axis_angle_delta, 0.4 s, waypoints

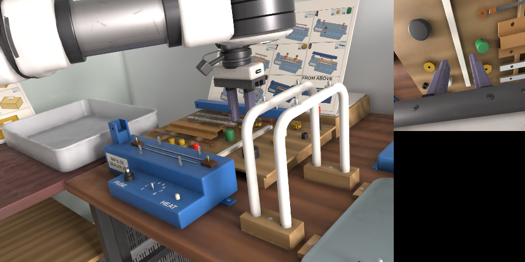R 785 -39 65, 0 0 -100, 14 99 0, 34. Base. Camera 113 -473 328, 71 62 -33, 60 -78 -15

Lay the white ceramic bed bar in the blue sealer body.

position: 0.2 -0.1 -4.9; rotation: -0.32 -0.24 0.92 0.9
base: 0.0 0.0 0.0
